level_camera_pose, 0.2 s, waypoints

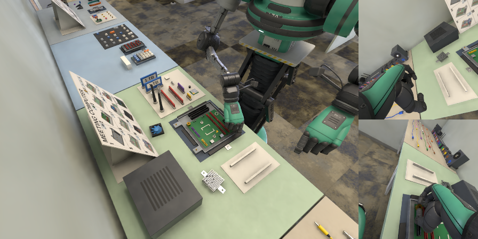R 211 686 476, 1 100 1, 17 1 -99, 4, tips 11 33 107, 18 59 109, 7 45 63, -10 43 56, -22 42 51. L 337 489 273, -1 100 0, 74 1 67, 24, tips 17 -20 107, 16 -74 108, 6 -44 74, -10 -40 66, -21 -39 59. Base. Camera 703, -4 79 61, 100 5 0
R553671369501600501517501401004t500500500i500500500m500500500r500500500l500500500 L584622318499600500574501567024t500500500i500500500m500500500r500500500l500500500 B500500500

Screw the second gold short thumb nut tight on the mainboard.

R553672369501600501516501401000t502506497i501494497r500499500l501499501 L584622318499600500574501567025
